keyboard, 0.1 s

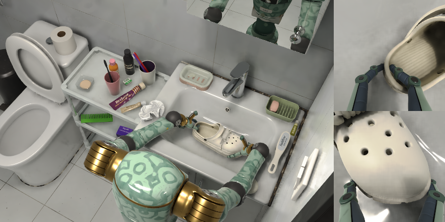R 284 1447 754, -33 82 46, 81 0 59, 83, tips 0 -54 94, 0 53 93. L 115 1428 871, 63 73 27, 40 0 -92, 6, tips 0 5 96, 0 -12 98. Camera 2164, -1 83 55, 100 2 0

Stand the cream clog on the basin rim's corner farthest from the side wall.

R> x4 thumb 0 6 0 index 0 -4 0 L> x6 thumb 0 -3 -3 index 0 3 -5
